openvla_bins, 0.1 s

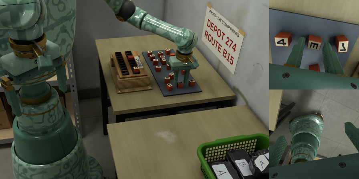R -213 18 654, -2 81 59, -66 44 -61, 110. L 205 -37 1283, -1 81 59, -99 9 -14, 34. Base. Camera 760, 2 -81 -59

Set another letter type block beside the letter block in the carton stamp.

128 128 128 128 128 128 255 128 130 129 127 126 127 0 128 128 128
